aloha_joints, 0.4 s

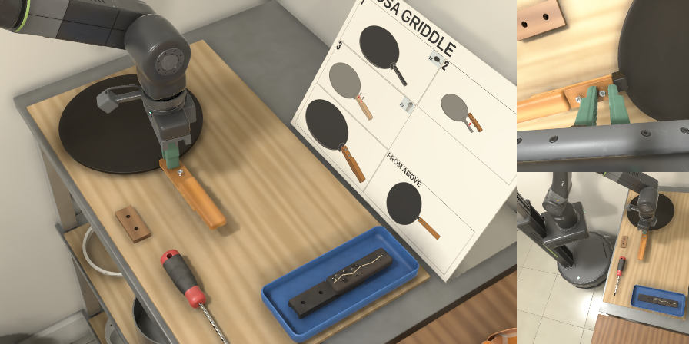R joints 27 38 83 0 59 -169, 485 -289 62, 0 0 -100, 61 79 0, 14. Torso joints 418. Camera -215 -880 996, 58 35 -73, 52 -86 0
[0.469, 0.670, 1.446, 0.002, 1.029, -2.952, 0.13, 0.418]

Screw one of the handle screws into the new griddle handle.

[0.469, 0.670, 1.447, 0.002, 1.030, -2.855, 0.00, 0.418]
